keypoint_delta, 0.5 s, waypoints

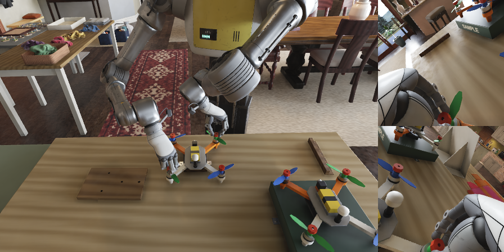R -90 627 593, 0 100 0, 54 0 -84, 14, tips 16 35 134, 26 65 136, 7 65 135, -11 46 60. L 101 627 791, 0 100 0, -100 0 3, 14, tips 16 -35 134, 25 -65 135, 7 -65 135, -12 -47 60. Base. Camera 1532, -2 59 80, 100 3 0

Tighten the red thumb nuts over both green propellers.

R501501501507500488492500510t500501500i500499500m500499500r500499501 L500500500513500499486500500t500498500i500501500m500501500r500500500 B500500500
